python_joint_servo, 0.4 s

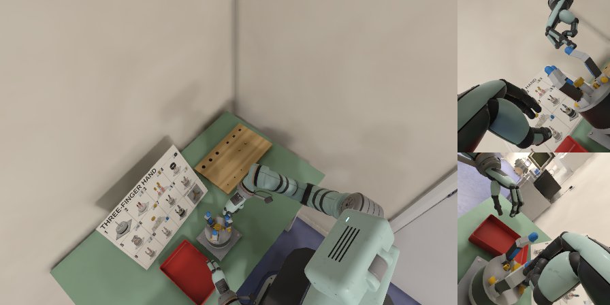R joints 32 23 -10 121 97 -113 20, 419 -87 1002, 6 16 -98, 38 91 18, 0, tips 18 37 68, 15 40 105, 5 37 62. L joints 44 61 -85 140 -21 -77 119, 379 94 955, 62 -32 -72, -64 32 -70, 24, tips 13 -21 104, 18 -58 105, 4 -58 105. Torso joints 284. Base. Camera 196 250 2086, 30 -44 -85, -84 -54 -1
right.servo_j([0.554, 0.405, -0.181, 2.118, 1.696, -1.971, 0.345])
right.gripper.move(0.000)
right.move_thumb(0.018, 0.037, 0.068)
right.move_index(0.015, 0.040, 0.105)
right.move_middle(0.005, 0.037, 0.062)
left.servo_j([0.766, 1.073, -1.482, 2.450, -0.369, -1.344, 2.083])
left.gripper.move(0.024)
left.move_thumb(0.013, -0.021, 0.104)
left.move_index(0.018, -0.058, 0.105)
left.move_middle(0.004, -0.058, 0.105)
torso.move(0.284)
base.move(0.000, 0.000, 0.000)

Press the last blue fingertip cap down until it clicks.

right.servo_j([0.579, 0.388, -0.198, 2.093, 1.674, -1.963, 0.346])
right.move_index(0.014, 0.040, 0.105)
left.move_index(0.018, -0.058, 0.106)
